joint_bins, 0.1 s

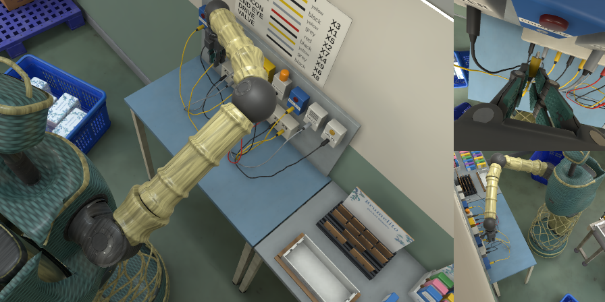R joints 121 17 55 82 -59 -72 66, 841 -5 1120, 4 -2 -100, -25 -97 0, 13. Torso joints 689. Base. Camera -39 -596 2272, 43 24 -87, 58 -81 6

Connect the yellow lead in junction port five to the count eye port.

127 127 128 124 129 127 126 1 128 128 128 128
